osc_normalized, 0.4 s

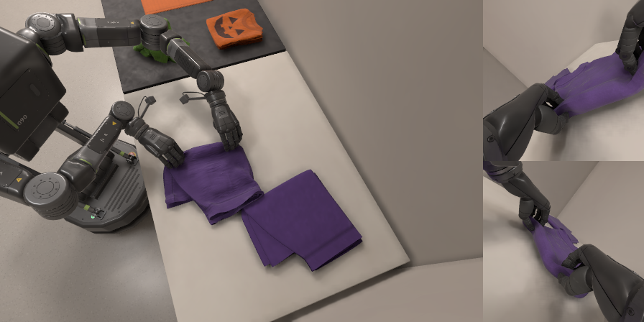R 552 73 819, 43 -8 -90, 89 -16 44, 2, tips 17 45 120, 19 62 125, 3 61 125, -13 59 122, -28 58 109. L 687 179 822, 31 -32 -90, -62 65 -45, 2, tips 16 -45 121, 19 -62 125, 4 -62 125, -13 -60 123, -28 -59 109. Base. Camera 894 -234 1682, -14 40 -91, 93 37 2

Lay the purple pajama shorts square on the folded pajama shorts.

[0.021, -0.022, 0.153, 0.000, 0.000, 0.000, 1.00, 0.000, 0.000, 0.000, 0.000, 0.000, 0.000, 0.000, 0.000, 0.000, 0.000, 0.000, 0.000, 0.000, 0.000, 0.000, 0.022, -0.020, 0.151, 0.000, 0.000, 0.000, 1.00, 0.000, 0.000, 0.000, 0.002, 0.006, -0.002, -0.002, 0.008, -0.001, 0.000, 0.007, 0.000, 0.006, 0.005, 0.000, 0.000, 0.000, 0.000]
